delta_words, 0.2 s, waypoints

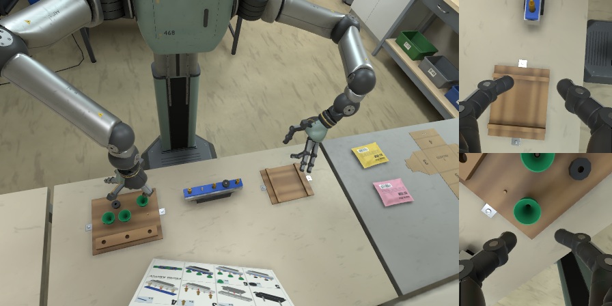R -190 855 356, 0 100 0, -91 0 42, 40, tips 0 -29 145, 23 103 129, 0 28 146, -23 98 133. L 338 738 507, -50 85 -20, -29 5 96, 46, tips 0 32 145, 23 -103 129, 0 -31 147, -23 -102 129. Base. Camera 972, 13 84 53, 99 -15 0

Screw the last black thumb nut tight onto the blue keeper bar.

R left 49 down 14 near 12 ccw 13 open 1t500500500i500501500m500500500r500504496 L left 1 open 1t500501500i500501501m500499500r500500500 B500500500
